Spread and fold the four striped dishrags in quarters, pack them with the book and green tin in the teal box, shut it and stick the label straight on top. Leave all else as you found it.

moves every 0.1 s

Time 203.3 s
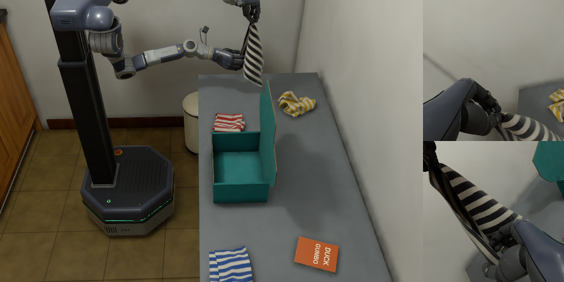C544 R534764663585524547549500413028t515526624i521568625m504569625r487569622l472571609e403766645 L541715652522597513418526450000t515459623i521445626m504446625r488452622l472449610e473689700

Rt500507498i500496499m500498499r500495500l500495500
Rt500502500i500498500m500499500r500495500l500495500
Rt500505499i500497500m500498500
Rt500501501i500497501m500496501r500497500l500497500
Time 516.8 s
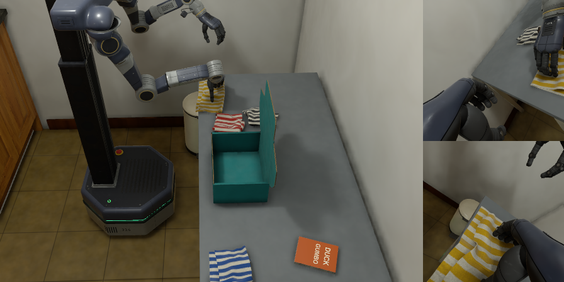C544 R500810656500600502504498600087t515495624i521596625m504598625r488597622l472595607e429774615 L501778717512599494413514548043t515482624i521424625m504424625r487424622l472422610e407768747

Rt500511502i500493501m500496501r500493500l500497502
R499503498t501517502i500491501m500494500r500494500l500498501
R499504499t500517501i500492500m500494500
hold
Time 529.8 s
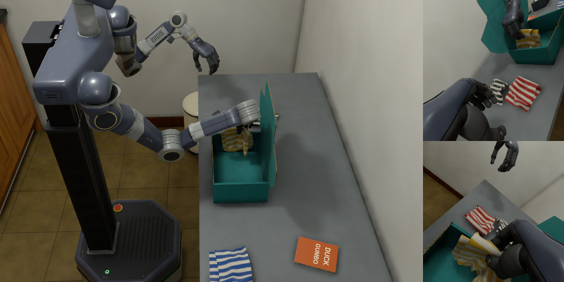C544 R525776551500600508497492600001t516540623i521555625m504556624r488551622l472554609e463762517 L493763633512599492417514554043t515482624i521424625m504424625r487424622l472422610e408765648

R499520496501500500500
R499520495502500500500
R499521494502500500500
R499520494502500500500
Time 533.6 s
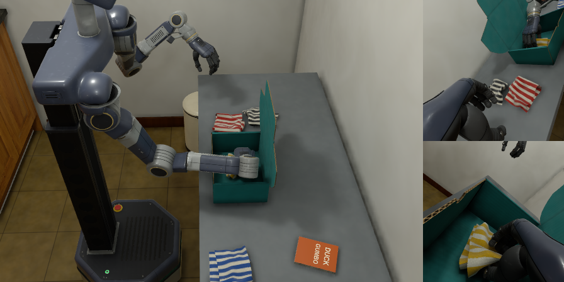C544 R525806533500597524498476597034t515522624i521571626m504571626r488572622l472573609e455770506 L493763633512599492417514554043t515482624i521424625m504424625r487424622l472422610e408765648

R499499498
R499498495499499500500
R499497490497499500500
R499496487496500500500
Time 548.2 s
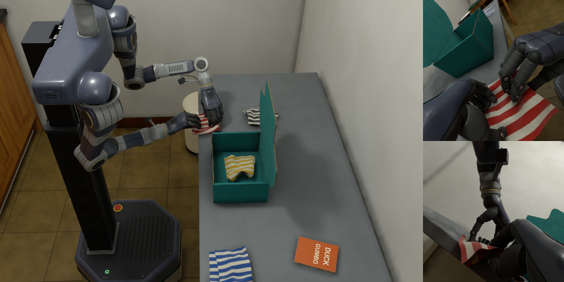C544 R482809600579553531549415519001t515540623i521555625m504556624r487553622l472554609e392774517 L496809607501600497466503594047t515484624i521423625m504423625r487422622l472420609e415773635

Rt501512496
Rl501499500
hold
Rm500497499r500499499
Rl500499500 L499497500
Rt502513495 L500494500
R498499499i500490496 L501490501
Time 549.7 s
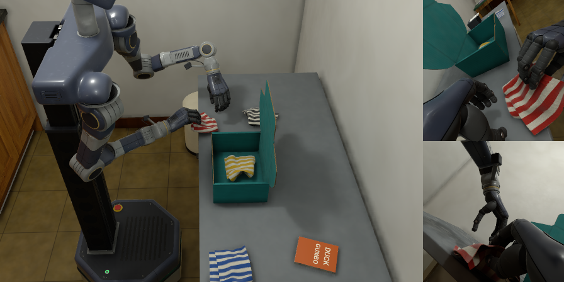C544 R482799597572555542547416528001t516540623i522555625m504556624r487551621l473553609e390775507 L504793613501600497464503593047t515485624i521423625m504423625r487422622l472420609e424767645

R502468489500484502500 L516485511499497500500
R501468489499485502500 L517487510499498500500e514487513
R501471489498486501500 L517488509500498500500
R502475489498488501500 L516491507500497499500
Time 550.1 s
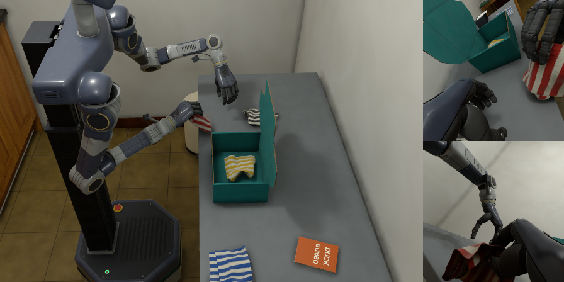C544 R483786593559558556542418540001t516540623i522555625m504556624r487551621l473553609e393777494 L512788618501600496460504592047t515485624i521423625m504423625r487422622l472420609e431761651

R504479489498490502500 L514493504
R504481489498491502500i499491497 L513494503501498500500
R505481489498492502500 L512495503
R506482490498492502500r500499500 L512495503500499500500
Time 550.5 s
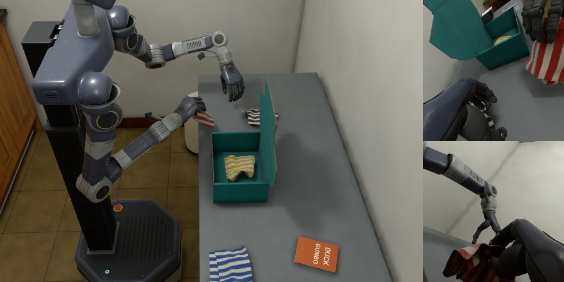C544 R485778589549561562539421548001t516540623i522555625m504556624r487551621l473553609e400778486 L518786619501600497458503591047t515485624i521423625m504423625r487422622l472420609e436758652

R507481489497492502500i499490496e514502496 L512495503500498499500
R510477486496491503500 L515494504500498499500
R513473482496489503500 L519494505500498500500
R513473483495488503500 L521494505500497500500
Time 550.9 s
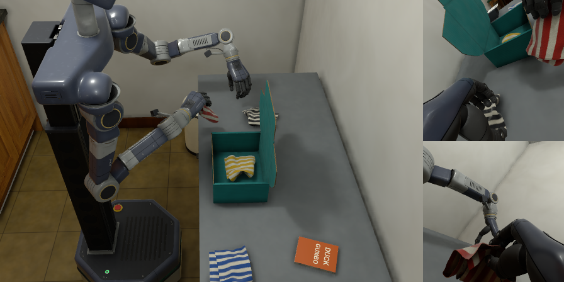C544 R489767583537567565533425558001t516540623i522554625m504556624r487550621l473553609e406779488 L526784622501600496455504589047t515485624i521423625m504423625r487422622l472420609e442754653

R515475482494489503500 L520495503500497500500
R515479482493489503500 L518496502500498499500
R515483482493490503500 L517496502501498499500
R514488483492491503500 L516498501501498500500
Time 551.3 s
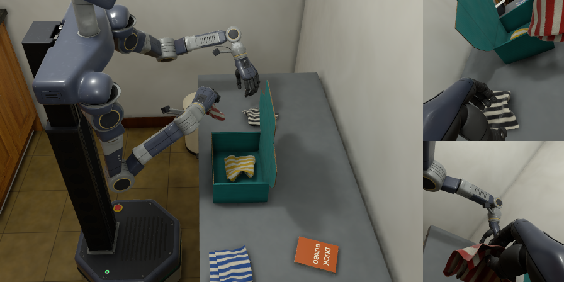C544 R496759575524575562527433570001t516540623i522554625m504556624r487550621l473553609e418781499 L534782623501600497452503587047t515485624i521423625m504423625r487422622l472420609e449750653

R513491484491492502500 L515498500500498500500e512490500
R514494485491492501500 L513499499500498499500
R515495486491492501500 L512500499500498499500
R515495486491493502500 L512501499500498500500
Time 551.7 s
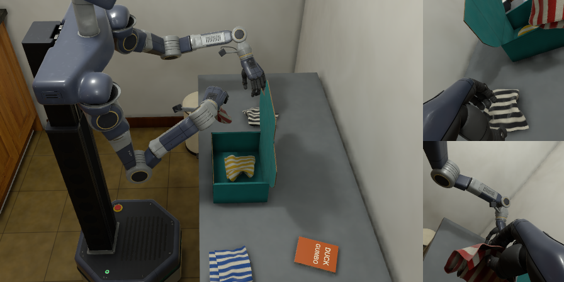C544 R502757569515583554519444581001t516540623i522554625m504556624r487550621l473553609e434779507 L541783623502600496449504586047t515485624i521423625m504423625r487422622l472420609e454747652

R515495486490493502500 L512501498500498500500
R516495486489493501500 L511502497
R516496486489493501500 L510503496501499500500
R517496487489494502500 L510503496501498500500
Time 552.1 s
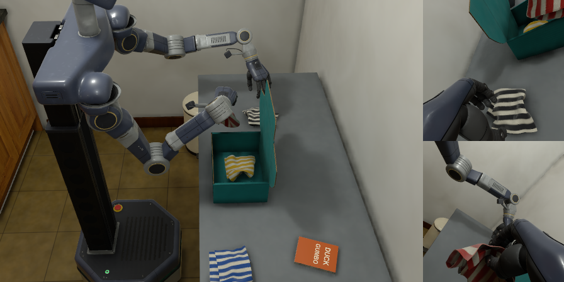C544 R510755562507591541511459590001t516540623i522554625m504556624r487550621l473553609e450772511 L546784622501600497447503585047t515485624i521423625m504423625r487422622l472420609e458745650

R517496487489494502500 L509503496
R516497488489494501500 L508504495500499499500
R515497489490495501500 L507504495
R513498490491496501500 L505504495500499500500
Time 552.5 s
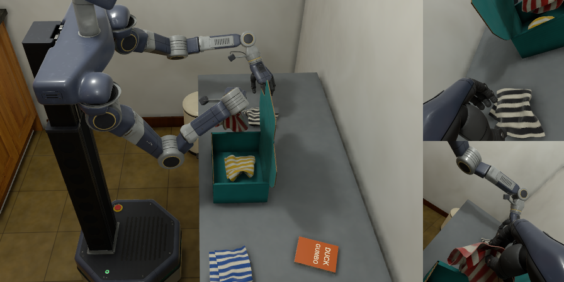C544 R517754557502597526504474596001t516540623i522554625m504556624r487550621l473553609e462764512 L550786620502600497446503584047t515485624i521423625m504423625r487422622l472420609e461744648

R512498492492496500500 L504503495
R510498493493496500500 L503503496
R508499494494497500500 L502503496
R506499495496498500500 L501502496
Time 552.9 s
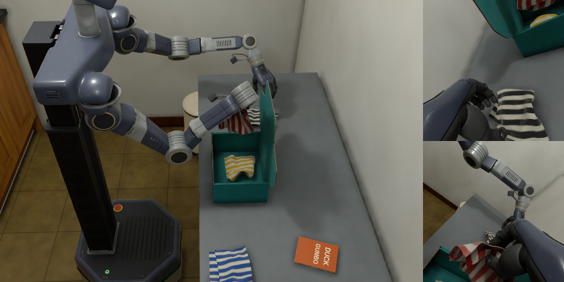C544 R522754554500599516499484599001t516540623i522554625m504556624r487550621l473553609e469759511 L552788619501600497445503584047t515485624i521423625m504423625r487422622l472420609e463744646

R504499496497499500500 L501501497
hold
L499499499
R499499499500500500500
hold
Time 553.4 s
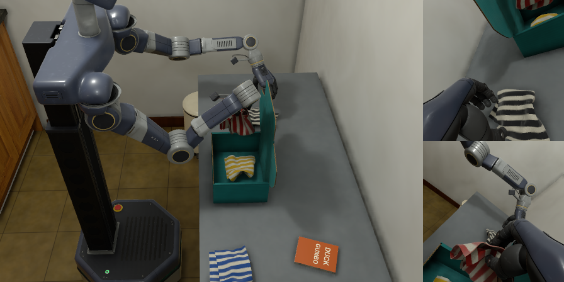C544 R523754553500599514498486599001t516540623i522554625m504556624r487550621l473553609e471757511 L552788618501600497445503584047t515485624i521423625m504423625r487422622l472420609e463744645

hold
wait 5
R499502499 L499500499
R499505499 L500501498
R500508499499499500500 L501502497
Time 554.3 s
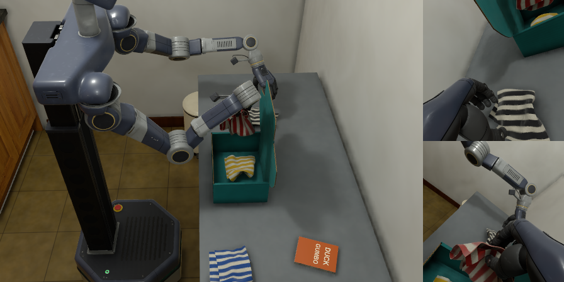C544 R523755553500599514498486599001t516540623i522554625m504556624r487550621l473553609e470758511 L553789618501600497445503584047t515485624i521423625m504423625r487422622l472420609e464744645

R500511499 L502503497500501499500
R500513498499500500500 L502504496500502499500
R501515498 L502505496500502500500
R501517498499500500500 L503505496500502500500
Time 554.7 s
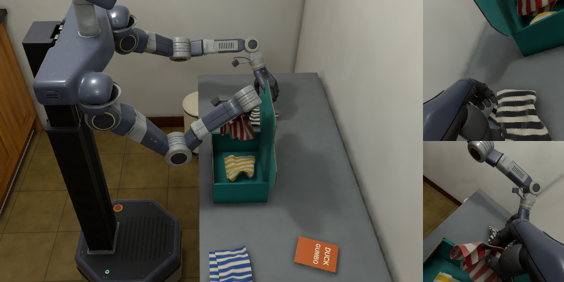C544 R524761553500599512498488599001t516540623i522554625m504556624r487550621l473553609e469759510 L554791617502600497447504585047t515485624i521423625m504423625r487422622l472420609e465744643

R501520497 L504506495500502500500
R501520497499500499500 L504507495501502500500
R501520496 L504507495501503500500
R500520496 L504507496500503499500
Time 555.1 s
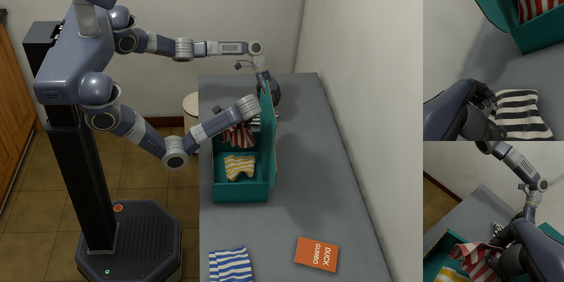C544 R524770552500599511497489599001t516540623i522554625m504556624r487550621l473553609e466762508 L556795615501600497450503587047t515485624i521423625m504423625r487422622l472420609e469743640

R500521496 L504508495500502499500
R500521496 L504509496500503500500
R500521496 L505508495500504500500
R501520495 L505508495500503500500
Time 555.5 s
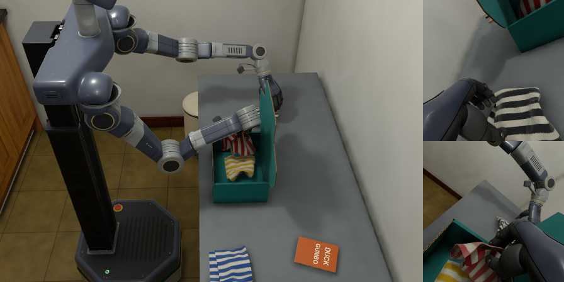C544 R525780551500599511497489599001t516540623i522554625m504556624r487550621l473553609e462765507 L559799614502600497455504589047t515485624i521423625m504423625r487422622l472420609e473740636

R500520494 L504508496500502500500
R499518492 L502507497
R499515489500500500500 L500506497501501499500
R499514486 L499505498
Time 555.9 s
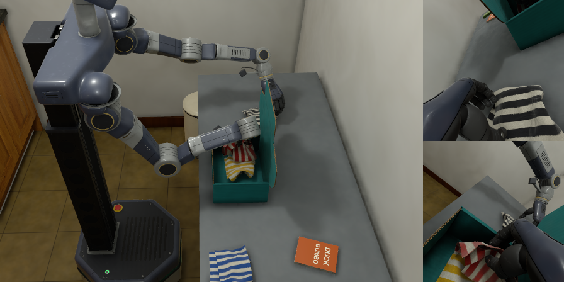C544 R525788547500599511498489599001t516540623i522554625m504556624r487550621l473553609e460768505 L561803613502600497457504590047t515485624i521423625m504423625r487422622l472420609e477738631

R500512483501500500500 L499504498500500500500
R500512481 L499504498
R499511480501500500500 L499504498
R500510478 L498503499
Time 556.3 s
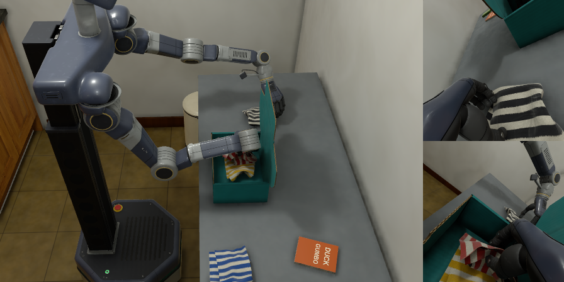C544 R525794539500599512498488599001t516540623i522554625m504556624r487550621l473553609e458769502 L561805612502600497457504590047t515485624i521423625m504423625r487422622l472420609e479737628

R500509477 L497502499
R499509477 L497502500
R499508479501500500500 L497503499
R500509486 L498502499
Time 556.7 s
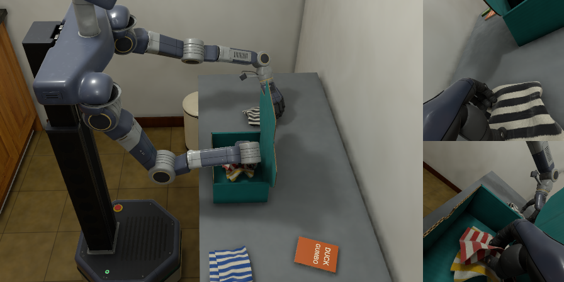C544 R526798530500599513498487599001t516540623i522554625m504556624r487550621l473553609e457770499 L561807612502600497457504590047t515485624i521423625m504423625r487422622l472420609e479736627

R500510492501500500500 L498502499
R499510497502500500500 L497502499
R499509499502500500500 L497501499
R499508500502500500500 L497501499
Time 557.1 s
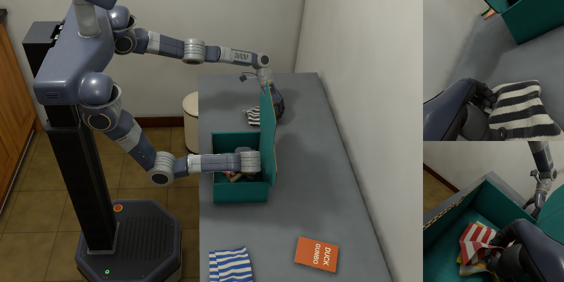C544 R526803528499599516497484599001t516540623i522554625m504556624r487550621l473553609e456770498 L561808612501600497457504590047t515485624i521423625m504423625r487422622l472420609e480736626

R499506501502500500500 L497500499
R499503501
Lt500499500
hold
hold
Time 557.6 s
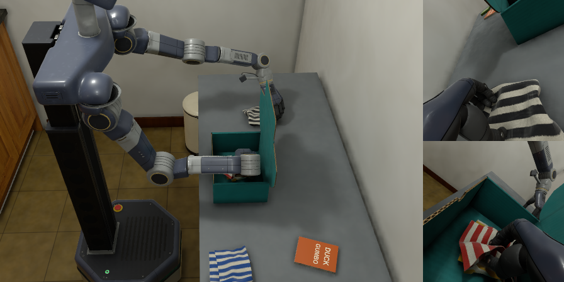C544 R526805528499598517498483598001t516540623i522554625m504556624r487550621l473553609e456770498 L561809612502600497457504590047t515484624i521423625m504423625r487422622l472420609e480736626

hold
hold
L497499500
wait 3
Rt501511496i498492497r500501500l500501500 L497500499
Rt500504499i499498499m500501500r500505501l499505500 L497501499
Rt499489501i500512500m500511501r500517501l499513500 Lt500501500
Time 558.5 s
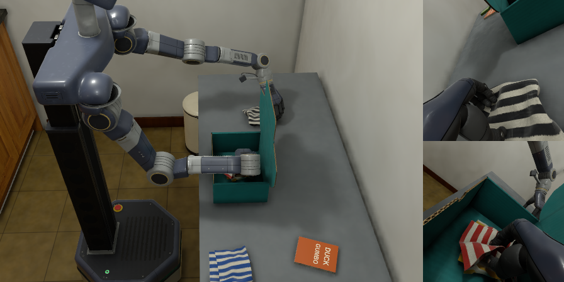C544 R526805528499598517497483598001t515539623i521555625m504556624r487552622l472554609e456770498 L561809612502600497457503590046t515483624i521423625m504423625r487422622l472420609e480736626

R499500501t500493501i500506500m500505501r501509500l500506500 L497501499
Rt500484501i500514500m500511501r501513499l501512500 L495501499
R499499499i500510500m500509500r500509499l500510500 L494501499
R499498496499500500500r500508500l501509500 L491501500500499500500
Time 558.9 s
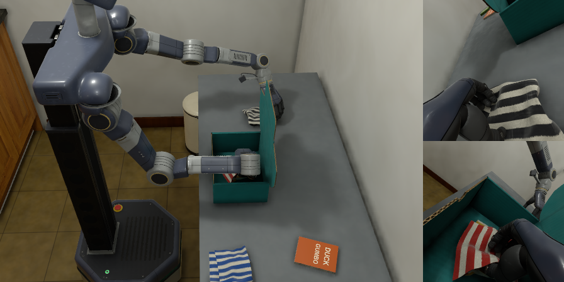C544 R526805528499598517497483598028t515525624i521569625m504568625r488568621l472568609e456770498 L560809612502600497457503590046t514484624i521423625m504423625r487422622l472420609e479737627

R499498493498500500500l500506500 L487501500
R499496490497500499500 L484501500
R499493487496500499500 L483501499499499500500e482514516
R499490484495501500500 L483501499499498500500
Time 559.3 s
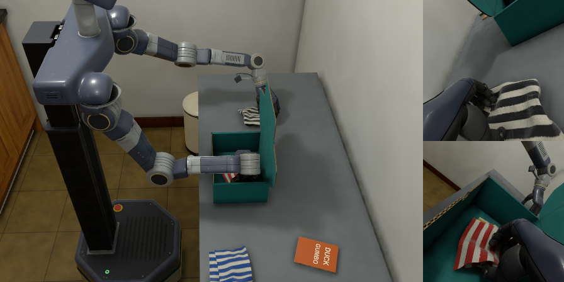C544 R526803524500599513497487599034t515522624i521572625m504572625r488571622l472574609e456770497 L555809612502600497456503590046t514484624i521423625m504423625r487422622l472420609e470745635

R500486483494501500500 L482501499t502501500
R500482489 L481502498500499501500
R499480497498499500500 L481502498500499501500t502502501
R497478503 L482501499500499500500
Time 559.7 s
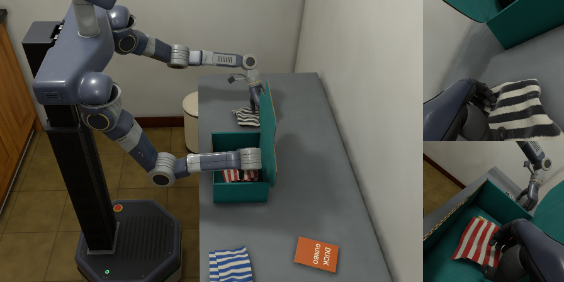C544 R526796519500600507498493600035t515522624i521572625m504572625r488572622l472574609e458769496 L548809612502600497454503589046t514484624i521423625m504423625r487422622l472420609e462751640

R497476506500500500500r500501500 L482501500499498500500
R497476507 L482502499t502501500
R496478507t500499500i500501500m500501500r500501500l500501500 L482502499
R495479508r500501500 L482502499500499501500
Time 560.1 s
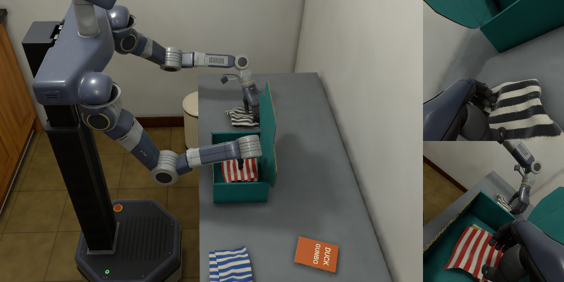C544 R525786522500600507498493600035t515522624i521572625m504572625r488572622l472574609e460768497 L541809612502600497453504588047t515484624i521423625m504423625r487422622l472420609e454756642

R495479509501501500500t500498500i500501500r500501500l500501500 L482502499500498501500t502501500
R494480510501502500500t500499500 L482502499
R492481511501502500500t500498500i500501500m500501500r500501500l500501500 L482502499500499500500
R491481512502502500500t500499500r500501500 L482502499
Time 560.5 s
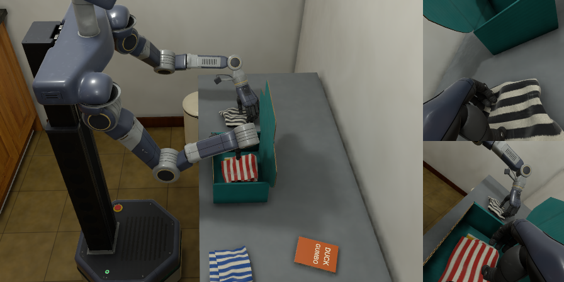C544 R522777527500600508500492600037t515521624i521573625m504573625r488573622l472575609e461767499 L534809611502600497451503587046t515484624i521423625m504423625r487422622l472420609e447760643

R490482513503502500500t500499500i500502500m500501500r500502500l500502500 L482502499499499500500e484507502
R490483513502502500500t500499500r500501500e499501498 L482502499499498500500t502502500
R490484513502503500500m500501500r500501500e500501493 L483502499
R491486512502503500500e499501493 L486502498500499501500t503502501
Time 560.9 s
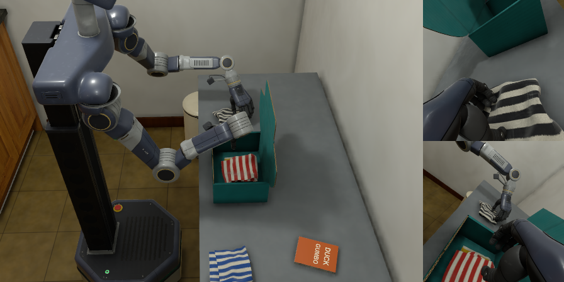C544 R518769533501599511504489599040t515519624i521575625m504574625r488575622l472577610e461767498 L528809611503600497449504586046t515484624i521423625m504423625r487422622l472420609e439764644

R491489511502502500500e499500494 L488502498
R493492509502501500500e499500497 L490502499
R495495506502501500500 L492502500
R497497503 Lt502502500
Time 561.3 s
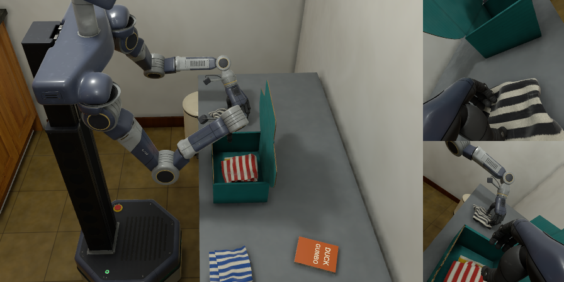C544 R515766537501599514506486599040t515519624i521575625m504575625r488575622l472577609e460768497 L524809611502600497448503586046t516484625i521423625m504423625r487422622l472420609e436765644

hold
Lt501502500
hold
R499499500t500499500i500501500m500501500r500501500l500501500 L498502499
R496499502501502500500 L497502499
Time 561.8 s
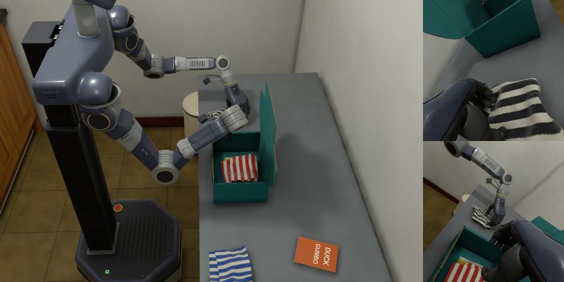C544 R515765538501599514507486599041t515519624i521575625m504575625r488576622l472578610e460768497 L524809611502600497448503586047t515484625i521423625m504423625r487422622l472420609e436765644

R492499505502503500500t500498500r500501500 L496502499t501502500
R487500508504504500500r500501500 L494502499t501502500
R484500511505506499500t500498500i500502500m501502500r500502500l500502500 L493502498500499500500
R480500514506508499500 L492502498
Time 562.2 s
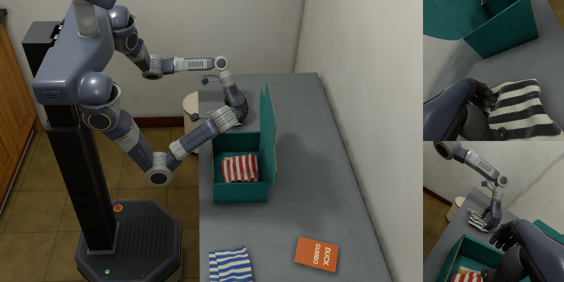C544 R510765542504598520515479597045t515517624i521577625m504577625r488577622l472579610e454771498 L522809611502600498448503585047t515485624i521423625m504423625r487422622l472420609e434766643

R477500516508509499500t500498500i500502500m500503500r500502500l501503500 L491502498
R475500518509510498500 L490502498499499500500
R474500519509511498500t500497500i500502500m500502500r500502500l500502500 L489502498
R473500519509511498500r500502500 L488502498
